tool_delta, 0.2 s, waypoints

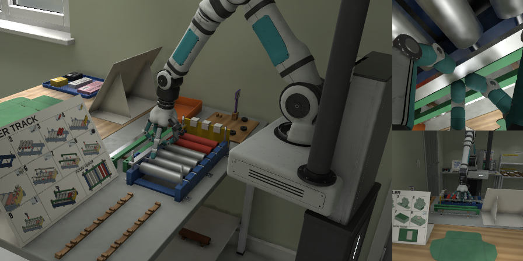R -83 684 1348, -10 99 7, -89 -12 43, 18, tips 0 -17 133, 105 -34 136, 9 14 132, -9 14 133, -105 -34 135. Base. Camera 756, 3 42 91, 100 -7 0

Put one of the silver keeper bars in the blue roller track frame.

R500499513503499500486t500508495i500500501m498493496r502493496l501500501 B500500500
